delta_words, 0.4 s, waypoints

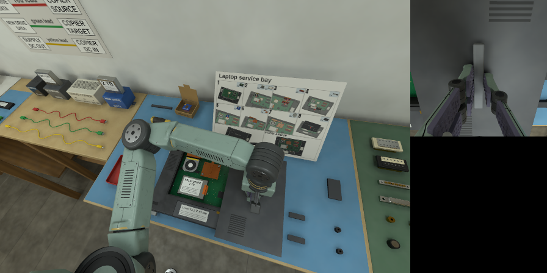R 88 628 173, 0 100 0, 96 0 -28, 13. Base. Camera 1562, -10 83 55, 99 12 0

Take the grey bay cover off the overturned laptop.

R down 11 near 1 cw 1 open 20 B500500500
